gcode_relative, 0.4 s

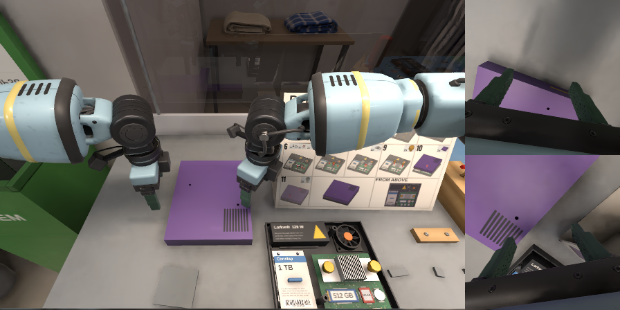R 451 -59 83, -1 1 -100, 82 -57 -2, 85. L 451 187 84, -1 7 -100, 99 17 0, 85. Base. Head 0 47. Camera 162 -1 521, 68 0 -74, 0 -100 0

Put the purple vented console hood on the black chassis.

T1 G91 G1 X-13.9 Y12.3 Z0.0 A0.0 B0.5 C-6.0 S84.8
T2 G91 G1 X10.9 Y-9.7 Z0.3 A-0.5 B0.0 C-7.5 S85.3
M100 (base) 0.0 -0.4 0.0
